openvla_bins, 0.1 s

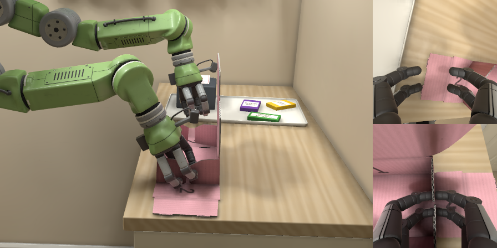R 6 119 1063, 47 84 27, -5 34 -94, 0, tips 18 -8 129, 18 6 129, -18 7 130, -18 -7 130. L 31 -17 1366, 24 96 12, 15 9 -98, 48, tips 18 32 130, 18 -32 131, -18 -32 131, -18 32 130. Base. Camera 481, 3 -94 -34

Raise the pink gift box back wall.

128 128 128 128 128 128 0 128 130 126 128 125 125 128 126 126 128 130 126 128 133 129 128 128 128 97 128 128 128 128 128 128 128 128 128 128 128 128 128 128 128
